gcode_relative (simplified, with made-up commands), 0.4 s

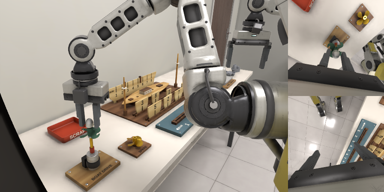R 403 17 1094, 0 0 -100, 0 100 0, 110. L 128 523 973, 0 0 -100, -10 -99 0, 34. Base. Camera -372 328 1265, 92 7 -38, 9 -100 1

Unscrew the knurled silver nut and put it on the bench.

T2 G91 G1 X0.0 Y0.0 Z0.0 A0.0 B0.0 C-4.0 S9.2
